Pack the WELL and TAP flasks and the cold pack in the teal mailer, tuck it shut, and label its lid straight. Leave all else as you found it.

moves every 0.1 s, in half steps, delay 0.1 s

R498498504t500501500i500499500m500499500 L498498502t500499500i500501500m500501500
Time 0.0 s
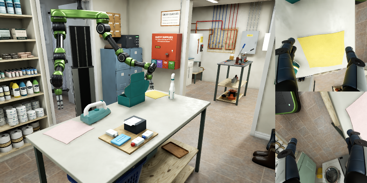C518 R341642609500600500543500410126t500425646i512574647m488574647e326556672 L531642743500600500457500590126t500575645i512426647m488426647e462564761

R492502503495482493500t500509500i500491500m500491500 L479498508492516501500t500491500i500509500m500509500
R483506508487456485500t500512500i500488500m500488500 L448498517482540504500t500488500i500512500m500512500
R474504516482430476500t500511500i500489500m500489500 L415492526471564507500t500489500i500511500m500511500
R472484523480410474500t500510499i500490499m500490499 L393474526467580509500t500489500i500511500m500511500
R469460529480400476500t500511500i500489500m500489500 L384454517467588509500t500489500i500511500m500511500
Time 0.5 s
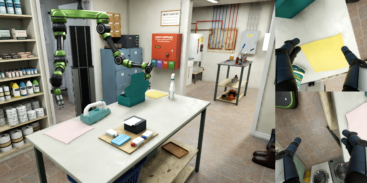C518 R338642610512599494569487428103t500439646i512559647m488559647e322567684 L521641746495599488484511598104t500561646i512440647m488440647e447575769

R473434536484392480500t500511500i500489500m500489500 L383438503469592507500t500489500i500511500m500511500
R472416540485390487500t500512500i500488500m500488500 L391426488473592505500t500489500i500511500m500511500
R476402544486388495500t500511500i500489500m500489500 L400418472475592506500t500489500i500511500m500511500
R475392548488388501500t500511500i500489500m500489500 L409412461478594504500t500489500i500511500m500511500
R475388554489388505500t500511500i500488500m500488500 L416410450480594502500t500489500i500511500m500511500
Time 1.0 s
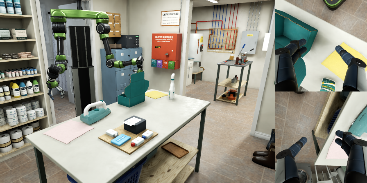C518 R333625618525597499597475499069t500456646i512542647m488542647e316578702 L499626743478595477545530584070t500544646i512457647m488457647e426583777

R474386558491388509500t500512500i500488500m500488500 L421408440480594500500t500499500i500501500m500501500
R474390562491388511500t500508500i500493500m500493500 L428410429482594496500t500491498i500507499m500507499
R478394562491388515500t500508498i500494499m500494499 L433414419482592494500t500495500i500505500m500505500
R482402563488388517500t500504500i500495500m500495500 L438418410485590493500t500491499i500507499m500507499
R488408561484388519500t500508498i500494499m500494499 L441422404487588491500t500500501i500501500m500501500
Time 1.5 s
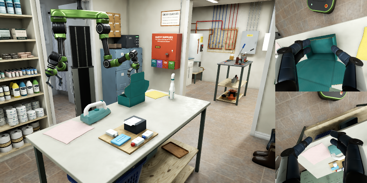C518 R328603631514599508570485570043t500470645i512530646m488530646e314582715 L484608728468593485587535534050t500534645i512466646m488466646e421583776

R494416562480388518500t500500501i500499500m500499500 L443428398487586487500t500501500i500501500m500501500
R501428556480400516500t500500501i500499500m500499500 L444432396488582483500
R502454538487432513500t500498501 L442436394486578481500
L438438396486574477500
R499494506498488502500 L434440395487572473500
